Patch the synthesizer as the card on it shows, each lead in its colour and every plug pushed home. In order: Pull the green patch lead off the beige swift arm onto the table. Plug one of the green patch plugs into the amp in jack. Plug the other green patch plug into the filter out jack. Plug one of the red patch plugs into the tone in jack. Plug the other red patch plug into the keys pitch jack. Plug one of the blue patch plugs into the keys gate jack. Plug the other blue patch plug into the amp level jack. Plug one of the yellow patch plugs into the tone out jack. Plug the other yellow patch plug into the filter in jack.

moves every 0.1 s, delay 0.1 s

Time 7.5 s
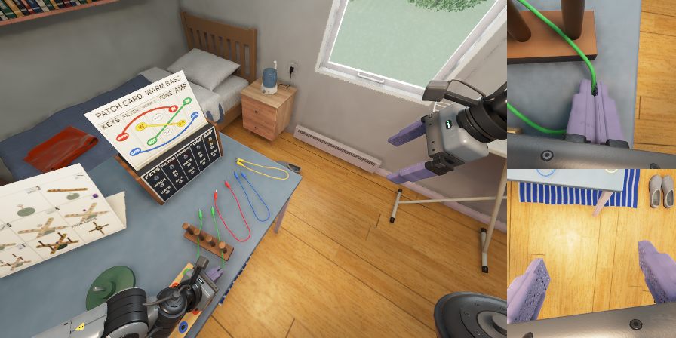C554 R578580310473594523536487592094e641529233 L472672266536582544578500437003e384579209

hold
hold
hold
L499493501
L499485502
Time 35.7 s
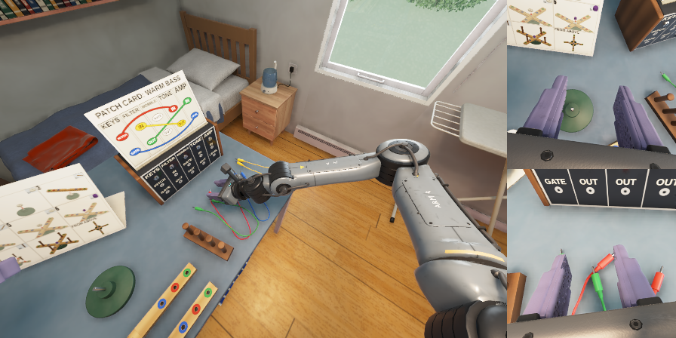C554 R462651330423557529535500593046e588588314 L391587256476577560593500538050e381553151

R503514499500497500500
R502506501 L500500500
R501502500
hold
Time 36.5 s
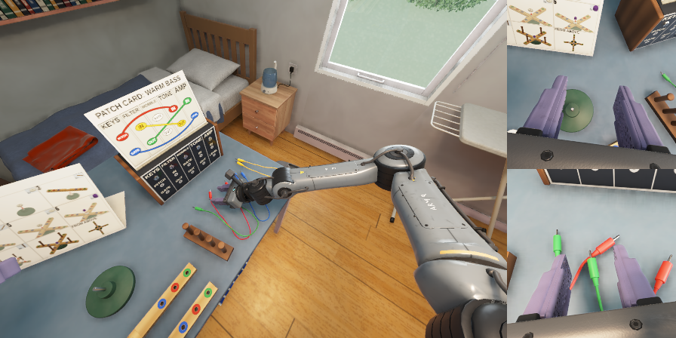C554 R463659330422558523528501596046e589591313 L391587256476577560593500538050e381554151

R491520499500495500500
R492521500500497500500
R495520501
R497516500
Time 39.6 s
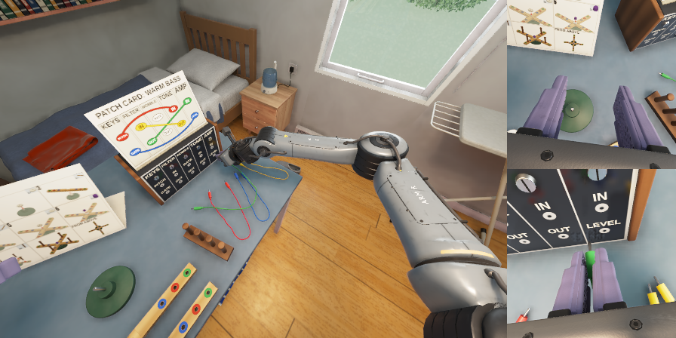C554 R463649373441567546561501579010e573584316 L391587256476577560593500538050e381554151

R492500512
R495501506
hold
hold
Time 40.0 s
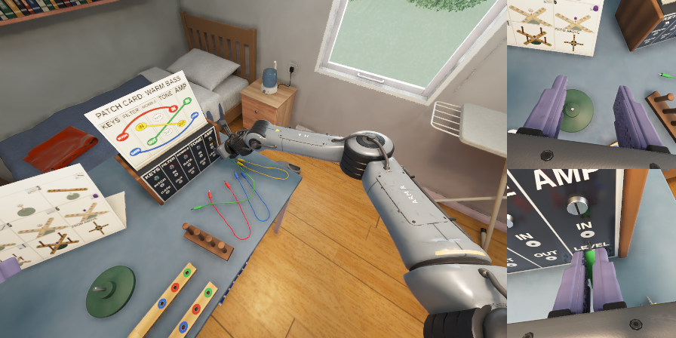C554 R460648380443567547564500577010e566584317 L391587256476577559593500538050e381554151

hold
R498500501
R495501503501500500500
R493500504
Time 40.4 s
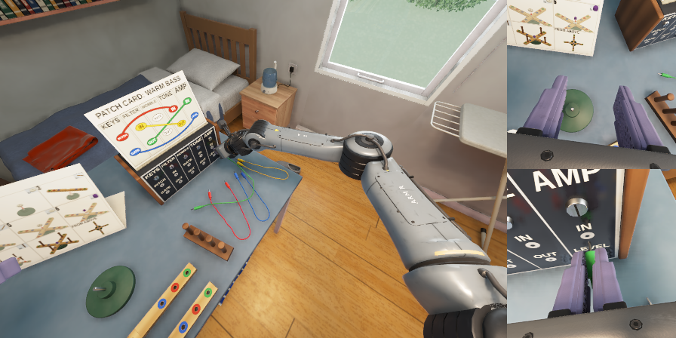C554 R459649381443567547564500577010e566584317 L391587256476577560593500538050e381554151

R494499503
R494498505
R492498506
R489498509
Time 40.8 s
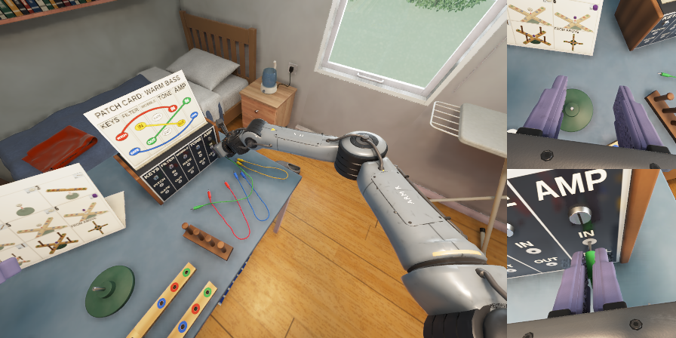C554 R458649381443568547563500577010e563584317 L391588256476577559593499538050e380553151

R486497511
R485498512
R490499507
R492500506
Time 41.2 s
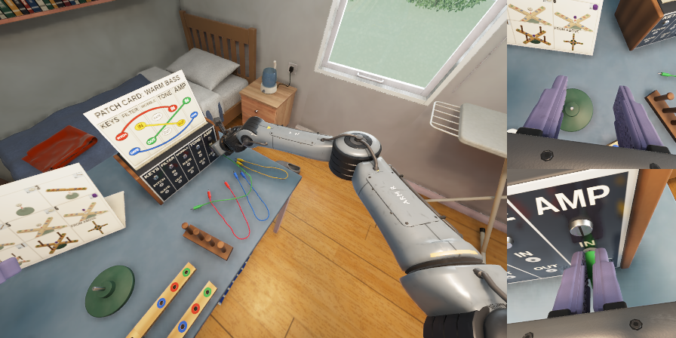C554 R456648383444568547564499577011e559583316 L391588256476577559593499538050e380553151

R494500504
R497500502
R498500501
R498500501
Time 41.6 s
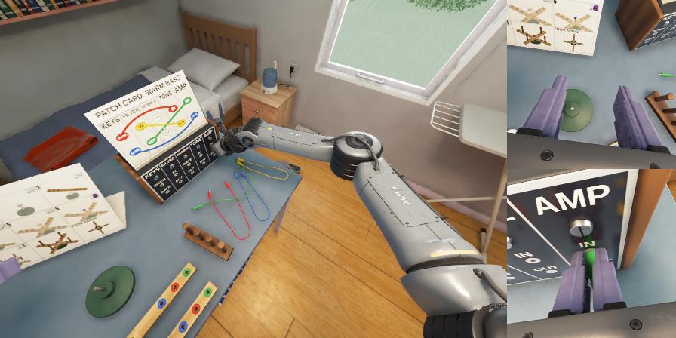C554 R456649383443567547564500577011e560584316 L391587256476577559593500538050e380554151

hold
hold
R495499502
R493498504
R491497506
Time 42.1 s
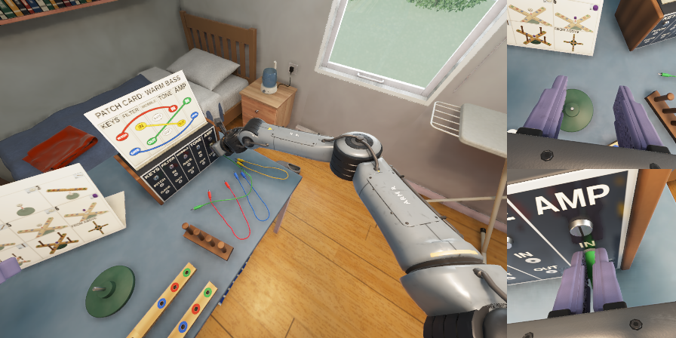C554 R456649383443567547564500577011e560584316 L391587256476577559593499538050e380554151

R490497507
R489497507501501502500
R489497506
R489498506
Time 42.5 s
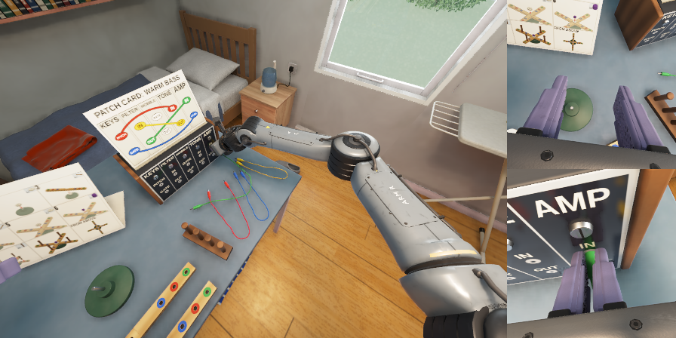C554 R455648383444569547564500577011e558583316 L391588256476577559593499538050e380553151

R490499506
R492499504
R495500502
R498500500
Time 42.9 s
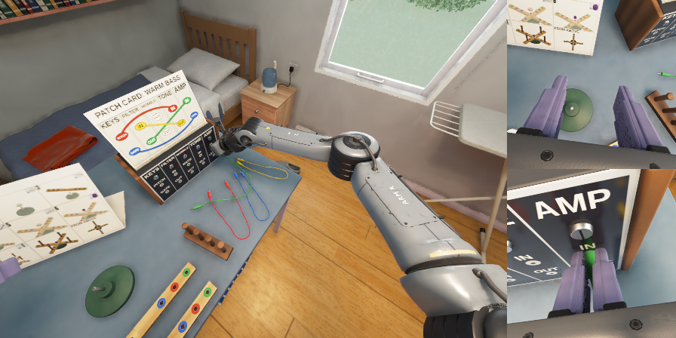C554 R455648384444568548564500577011e559584316 L391587256476577559593499538050e380553151

R500500499
R500500498
hold
hold
R500500498500499500510
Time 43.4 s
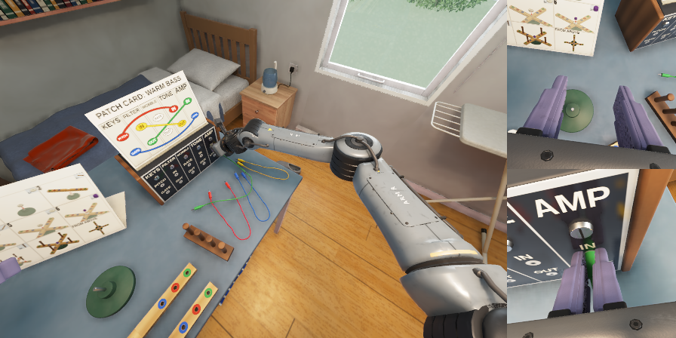C554 R456649383443567548564500576011e560584316 L391587256476577560593500538050e381554151

hold
hold
hold
hold
hold
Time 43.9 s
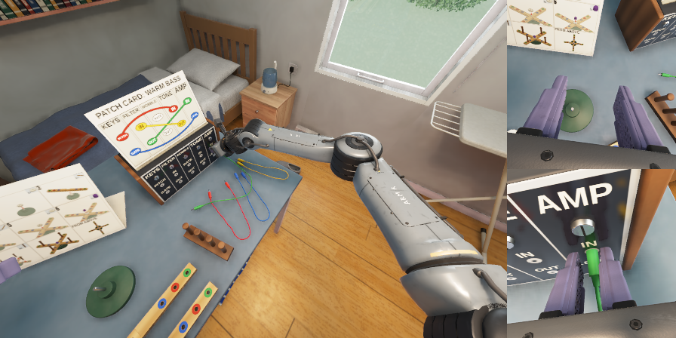C554 R456649383443567548564500577021e561584316 L391587256476577560593500538050e381554151

R502498499
R505494496
R506490488500498500500
R505490478500494501500
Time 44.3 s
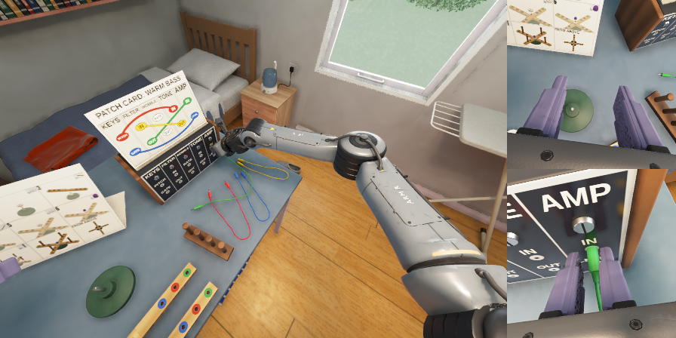C554 R457647381443567547563500577021e562584316 L391587256476577560593500538050e381554151

R500494470500489502526
R493499464500485502500
R489502462501482503500e511500500
R489502463501482503500
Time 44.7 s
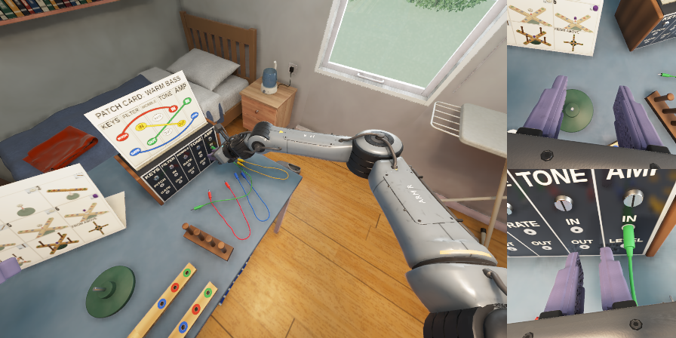C554 R455645367433565536548501588021e571583317 L391587256476577560593500538050e381554151

R490501465500482503500
R490500465500482503500
R491501465501482503500
R491503466501482503500
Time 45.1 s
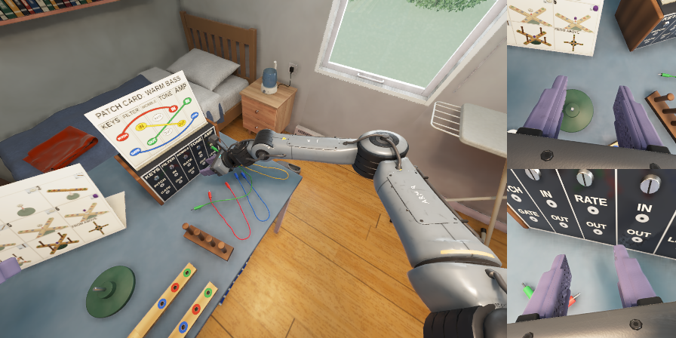C554 R451645351423561517522501598047e574583317 L391587256476577560593500538050e381554151

R492508466500483502500
R491514463500484502500
R491522463500486502500
R492528466500488502500
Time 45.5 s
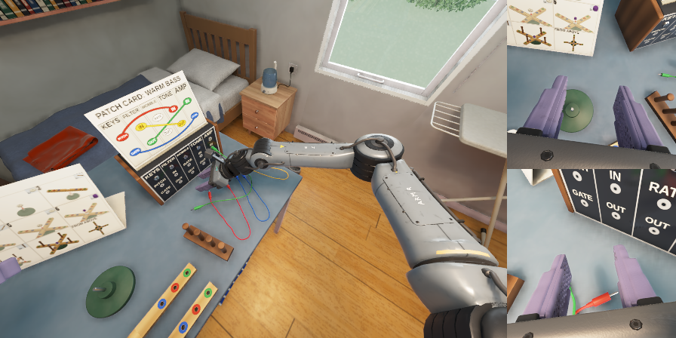C554 R447650335419558497496501600047e573585316 L391587256476577560593500538050e381554151

R494526474500491502500
R496518483500494501500
R498510492
hold
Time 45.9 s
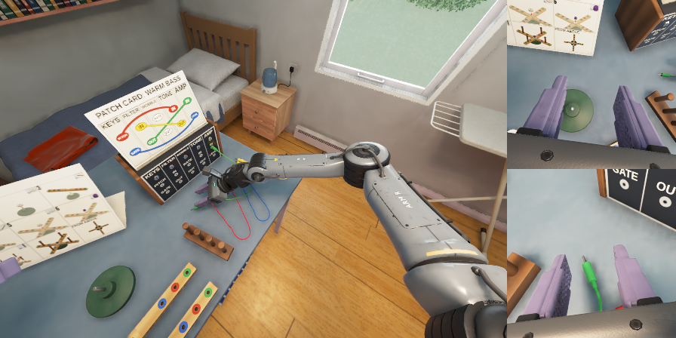C554 R445660325419557487484501599047e570591315 L391587256476577559593500538050e381554151

hold
hold
R499503497501500500479
R498507495
R497512495500501500500
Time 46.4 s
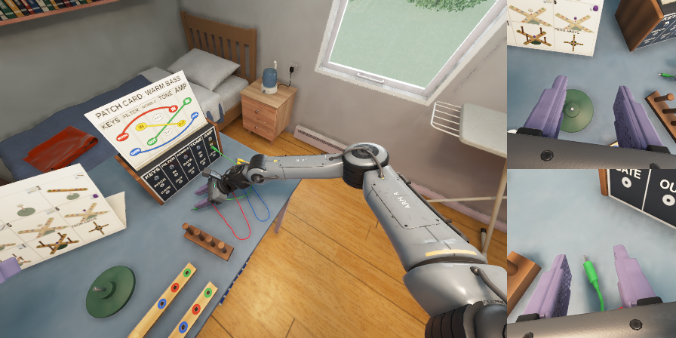C554 R444660324419557487484500599047e569592315 L391587256476577560593500538050e381554151

R495515496
R495517497
R495517499
R496513500
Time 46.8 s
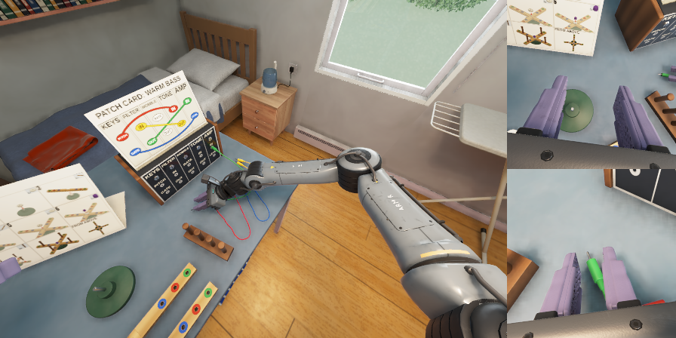C554 R443667322419557488485500599026e567596314 L391587256476577559593500538050e381554151

R498509500
R499505500
hold
hold
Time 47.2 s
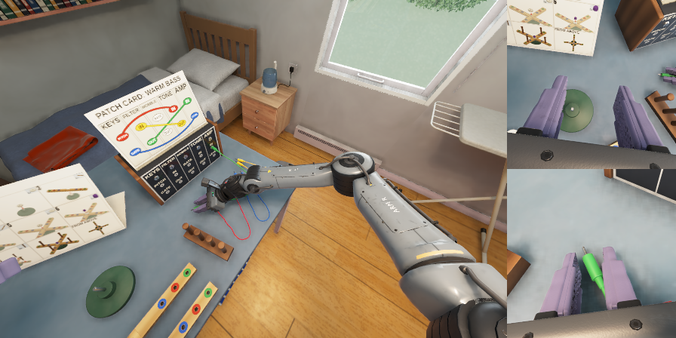C554 R441671322419557488485500599026e565598313 L391587256476577560593500538050e381554151

R500501500500501500474
hold
hold
hold
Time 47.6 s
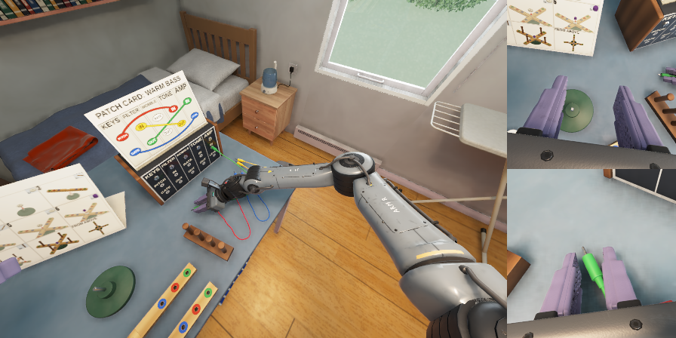C554 R441671322418557488486500599026e565598313 L391587256476577560593500538050e381554151

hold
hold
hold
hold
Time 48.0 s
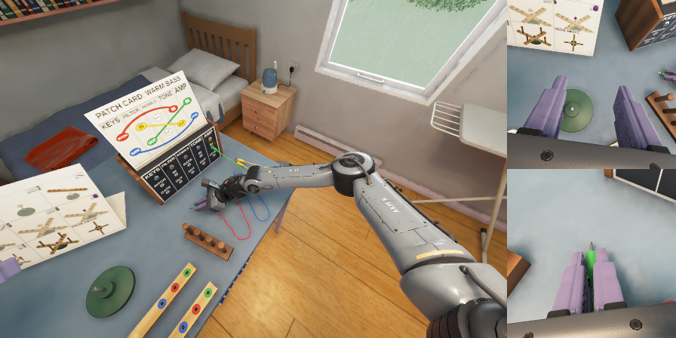C554 R442671322418557488486500599011e565598313 L391587256476577560593500538050e381554151

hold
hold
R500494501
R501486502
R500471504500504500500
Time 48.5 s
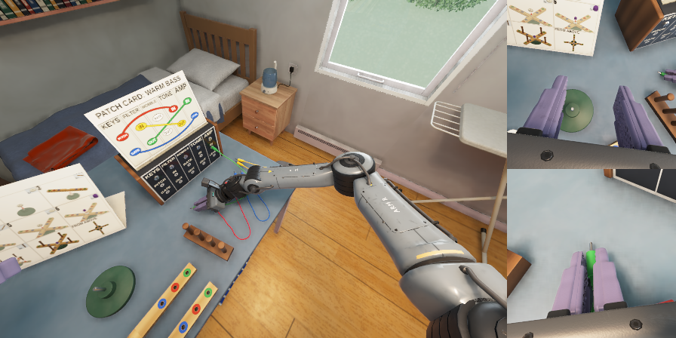C554 R442670322418557488486500599011e565598313 L391587256476577559593500538050e381554151

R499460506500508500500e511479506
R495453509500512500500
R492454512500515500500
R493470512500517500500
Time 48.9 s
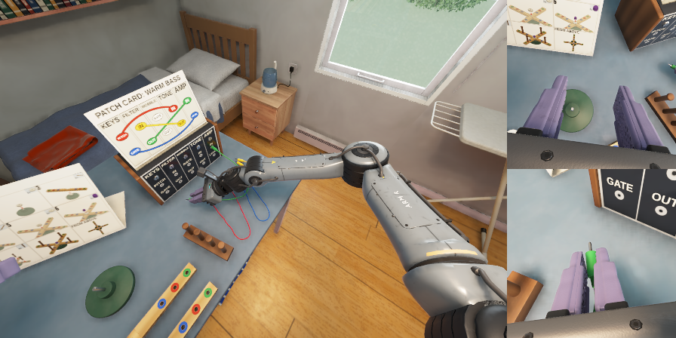C554 R441654325418557498497500600013e569590316 L391587256476577560593500538050e381553151

R495488511500518500500
R495497509500518500500
R494498510500518500500
R495499511500519500500
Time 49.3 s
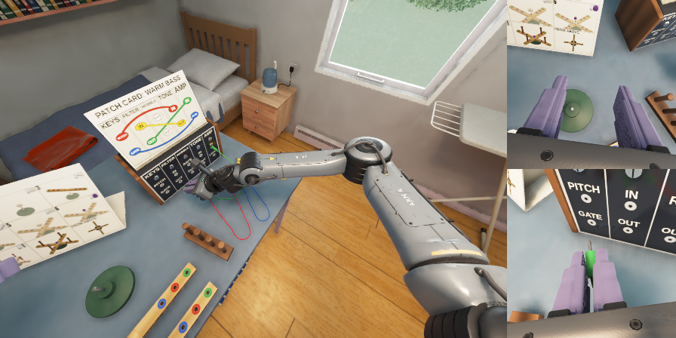C554 R438645330420557520524500597011e568588316 L391587256476577560593500538050e381553151

R495503510500518500500
R492518512500516500500
R489533516500514500500
R488535515500511500500
